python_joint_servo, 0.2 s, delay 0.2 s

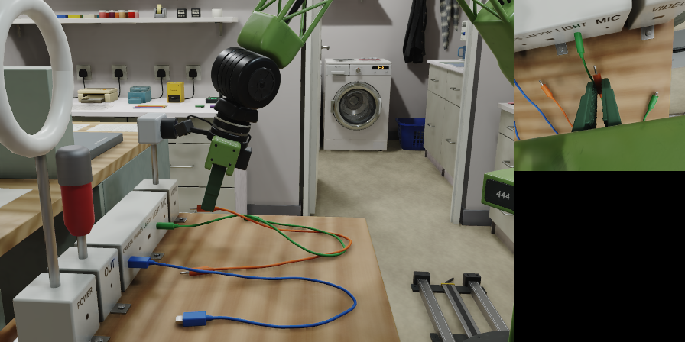R joints 5 40 103 -17 22 37, 912 -98 58, 26 -13 -96, -46 -89 -1, 10. Torso joints 550. Camera 1234 730 369, -44 -86 -26, -89 45 -1
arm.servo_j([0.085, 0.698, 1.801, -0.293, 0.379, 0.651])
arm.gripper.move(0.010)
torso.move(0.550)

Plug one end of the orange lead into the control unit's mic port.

arm.servo_j([0.123, 0.748, 1.748, -0.346, 0.395, 0.752])
arm.gripper.move(0.000)
